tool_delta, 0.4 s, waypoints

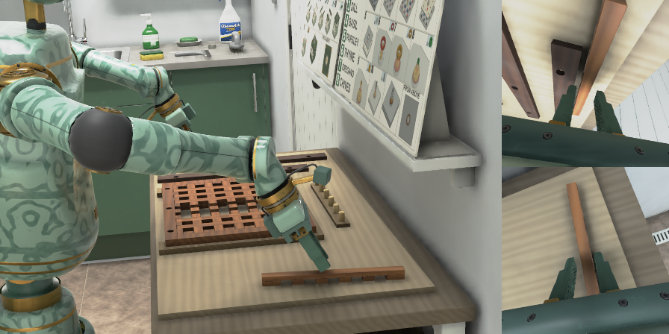R 89 552 1319, 49 87 0, 0 0 -100, 28. L -165 550 2091, 49 87 6, -12 0 99, 28. Base. Camera 606, -2 28 96, 100 5 0

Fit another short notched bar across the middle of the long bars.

R500500500 L507500512500500500500 B500500500
